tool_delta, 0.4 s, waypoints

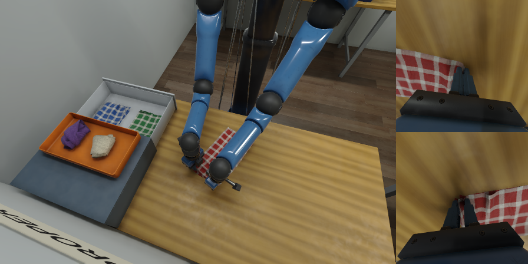R -47 871 365, 5 100 -1, 68 -3 74, 15. L 40 871 282, -5 99 10, -68 4 -73, 4. Base. Camera 885, -3 84 54, 100 4 0

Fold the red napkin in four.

R501504505499500500493 L501499505501500500499 B500500500
